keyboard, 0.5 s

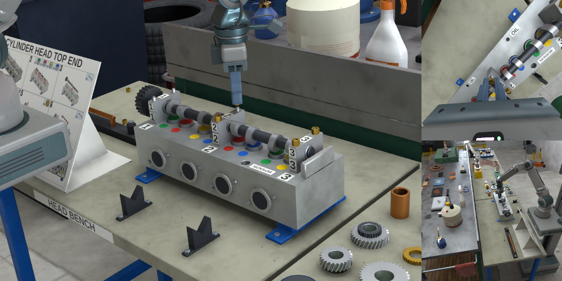R 7 510 1279, 0 100 -1, 2 -1 -100, 12. Base. Camera 712, -4 43 90, 100 9 0

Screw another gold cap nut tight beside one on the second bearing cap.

> f8 x3
